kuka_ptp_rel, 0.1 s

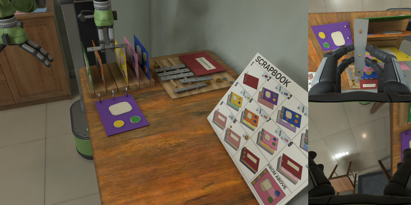R joints 12 4 58 52 60 -149 -26, 542 -304 201, 0 0 -100, 26 97 0, 126, tips 18 -101 127, 18 102 129, -18 101 130, -18 -100 130. L joints -22 -2 76 35 54 -140 73, 514 11 220, 0 0 -100, -100 5 0, 23, tips 18 20 146, 18 -19 146, -18 -19 146, -18 20 146. Torso joints 749. Base. Camera 1489 -105 654, -77 24 -59, 30 95 0

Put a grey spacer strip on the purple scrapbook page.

R: PTP_REL {A1 0.21, A2 0.15, A3 -0.21, A4 -0.01, A5 0.01, A6 0.11, A7 -0.27}
L: PTP_REL {A1 -0.20, A2 0.25, A3 -0.15, A4 -0.16, A5 -0.12, A6 0.04, A7 0.15}
L: GRIP(7.7)
SET_base({forward -0.1, left 0.8, turn_left 0.07})
